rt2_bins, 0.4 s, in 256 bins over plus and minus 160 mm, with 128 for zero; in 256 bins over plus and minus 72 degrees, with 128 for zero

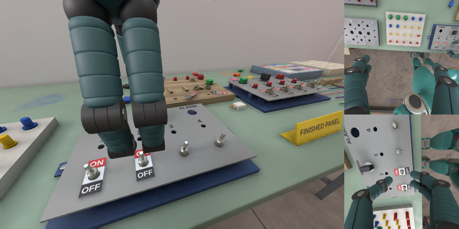R 305 -27 103, -1 0 -100, -100 10 1, 37, tips 0 -28 145, 12 26 147, -12 26 147. L 306 315 390, 0 0 -100, 0 -100 0, 126, tips 0 75 145, 12 -74 147, -12 -74 147. Base. Head -18 33. Camera 192 -27 182, 80 -26 -55, -30 -95 0

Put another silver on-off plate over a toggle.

0 147 104 138 127 128 69 177 128 128 128 128 129 128 128 129 128 128 128 128 128 128 128 0 128 128 128 128 128 128 128 128 128 128 128 128 128 128
